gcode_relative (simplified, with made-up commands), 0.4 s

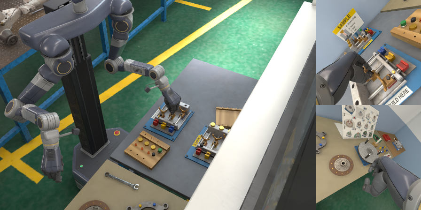R 355 -522 222, 0 0 -100, 67 -75 0, 10, tips 18 29 106, 18 65 108, 6 43 74, -10 40 66, -21 39 59. L 428 164 63, 6 0 -100, -99 14 -6, 0, tips 12 -38 124, 17 -56 126, 7 -45 62, -10 -43 56, -22 -42 50. Base. Camera 1122 -849 1358, -43 55 -71, 80 60 -2

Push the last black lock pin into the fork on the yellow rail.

T1 G91 G1 X0.0 Y0.0 Z0.0 A0.0 B0.0 C0.0 S10.4
T2 G91 G1 X-0.3 Y-0.3 Z-4.3 A-0.1 B-0.1 C0.0 S0.0
T2 M100 (thumb) 1.4 -5.8 -5.3
T2 M100 (index) 1.5 4.7 -5.6
